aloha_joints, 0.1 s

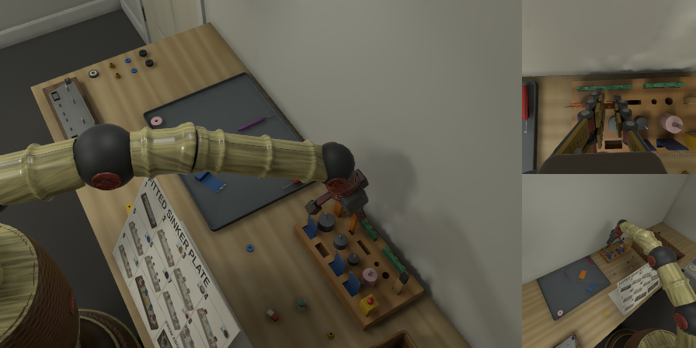R joints 3 47 23 41 10 49 -26, 922 -13 133, 35 11 -93, 30 -95 0, 13. Torso joints 187. Base. Camera 565 -600 1196, 12 57 -81, 98 -22 -1
[0.057, 0.821, 0.405, 0.712, 0.176, 0.852, -0.458, 0.10, 0.187, 0.000, 0.000, 0.000]

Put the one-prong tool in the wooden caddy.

[0.056, 0.824, 0.406, 0.711, 0.177, 0.848, -0.459, 0.00, 0.187, 0.000, 0.000, 0.000]
